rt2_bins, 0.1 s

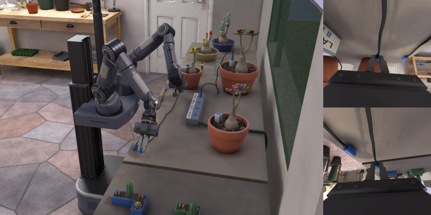R 372 -542 41, -6 -70 -71, 100 -9 1, 13. L 434 160 39, 7 70 -71, -100 9 -1, 13. Base. Camera 748 -1790 933, -20 87 -46, 98 22 0

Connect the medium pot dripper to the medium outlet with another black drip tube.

0 135 128 143 131 121 122 254 132 125 139 122 122 132 255 128 128 128
